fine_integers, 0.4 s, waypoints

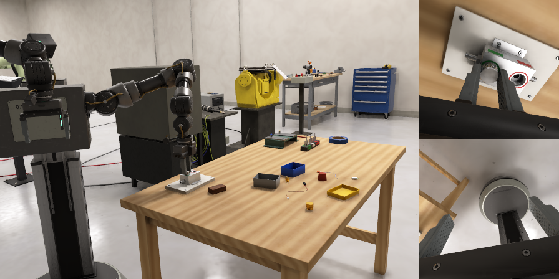R 452 70 316, 0 0 -100, 0 -100 0, 110. L 254 564 73, 1 0 -100, -69 72 0, 24. Base. Camera 1674 270 553, -94 27 -23, 28 96 -4
45181,6983,31591,31411,4,-16,11000,25438,56424,7275,-11701,29095,-6,2447,0,0,0

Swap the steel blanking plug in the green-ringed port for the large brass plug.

45141,6979,31606,31414,4,-8,11000,25453,56450,7346,-23183,21142,25,0,-3,0,4
